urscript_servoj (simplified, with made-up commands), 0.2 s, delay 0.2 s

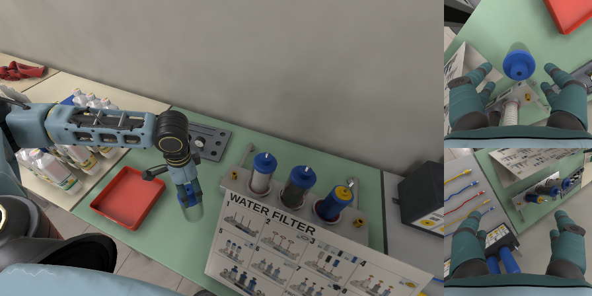R joints 35 106 -21 94 -47 96 115, 374 -436 1254, 12 47 -88, 34 81 48, 112, tips 19 -66 131, 19 66 131, -19 66 131, -19 -66 131. L joints 77 74 -96 132 75 -79 -70, 345 246 990, 0 0 -100, 64 77 0, 81, tips 19 49 131, 19 -49 131, -19 -49 131, -19 49 131. Torso joints 810. Base. Head 25 50. Camera 122 32 1506, 58 27 -76, 42 -91 0
right: servoj([0.6161, 1.8490, -0.3641, 1.6447, -0.8266, 1.6794, 2.0124])
right: rq_move(0)
right: set_thumb([0.019, -0.066, 0.131])
right: set_index([0.019, 0.066, 0.131])
right: set_middle([-0.019, 0.066, 0.131])
right: set_ring([-0.019, -0.066, 0.131])
left: servoj([1.3505, 1.2879, -1.6684, 2.3109, 1.3102, -1.3837, -1.2138])
left: rq_move(69)
left: set_thumb([0.019, 0.049, 0.131])
left: set_index([0.019, -0.049, 0.131])
left: set_middle([-0.019, -0.049, 0.131])
left: set_ring([-0.019, 0.049, 0.131])
set_torso([0.810])
set_base([0.000, 0.000, 0.0000])
set_head([0.4350, 0.8687])

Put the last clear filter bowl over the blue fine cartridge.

right: servoj([0.6152, 1.8482, -0.3630, 1.6444, -0.8272, 1.6796, 2.0127])
left: servoj([1.3190, 1.2634, -1.6974, 2.2729, 1.2667, -1.3416, -1.2146])
left: rq_move(68)
set_base([0.000, 0.000, -0.0004])
set_head([0.4322, 0.8701])
